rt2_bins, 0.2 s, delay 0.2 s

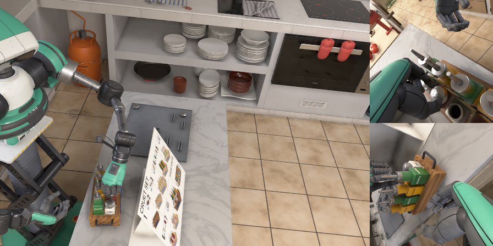R 322 -194 139, -2 100 -7, 68 -4 -74, 30, tips 15 24 125, 21 70 125, 4 69 125, -12 70 122, -28 72 109. L 462 -80 122, 0 1 -100, 2 100 1, 14, tips 15 -26 125, 15 -67 126, 6 -43 74, -10 -40 66, -22 -39 60. Base. Camera 917 -818 1232, -19 73 -66, 94 32 9

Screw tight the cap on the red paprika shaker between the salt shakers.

0 128 128 128 128 128 128 175 128 128 128 128 128 128 128 128 128 128 128 128 128 128 128 128 128 128 130 127 210 216 128 127 128 128 128 128 128 128 128 128 128 128 128 128 128 128 128 128
